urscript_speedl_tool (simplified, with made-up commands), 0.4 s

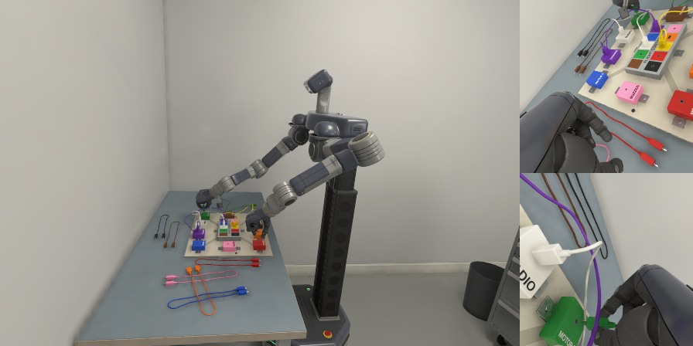R -274 608 1410, -11 81 58, -99 -5 -12, 2, tips 16 34 124, 16 58 126, 7 45 63, -10 43 56, -21 42 51. L 24 521 979, 7 99 13, 88 0 -48, 11, tips 15 -28 125, 15 -65 125, 6 -44 74, -10 -40 66, -21 -39 59. Base. Camera 1485, 1 27 96, 100 -5 0

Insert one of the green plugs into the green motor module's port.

right: speedl(in_tool([0.011, -0.002, 0.009, -0.08, -0.04, 0.03]), a=5)
right: rq_move(255)
right: set_thumb([0.000, 0.000, 0.000])
right: set_index([0.000, 0.000, 0.000])
right: set_middle([0.000, 0.000, 0.000])
right: set_ring([0.000, 0.000, 0.000])
right: set_little([0.000, 0.000, 0.000])
left: speedl(in_tool([0.000, 0.000, 0.000, 0.00, 0.00, 0.00]), a=5)
left: rq_move(225)
left: set_thumb([0.000, 0.000, 0.000])
left: set_index([0.000, 0.000, 0.000])
left: set_middle([0.000, 0.000, 0.000])
left: set_ring([0.000, 0.000, 0.000])
left: set_little([0.000, 0.000, 0.000])
set_base([0.000, 0.000, 0.000])
